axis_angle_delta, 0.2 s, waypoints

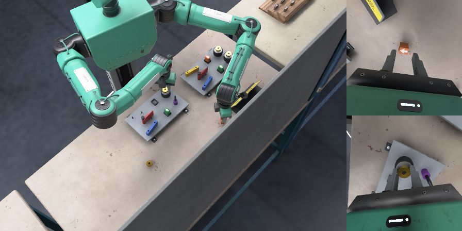R 320 94 947, 1 0 -100, 63 78 0, 27. L 582 263 925, 0 0 -100, 93 -36 0, 38. Camera 1210 -255 2420, -44 19 -88, 48 87 -6

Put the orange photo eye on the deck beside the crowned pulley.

right position: 0.1 0.0 0.0; rotation: 0.35 -0.94 0.02 0.4; gripper: 3.7
left position: 0.0 0.0 0.0
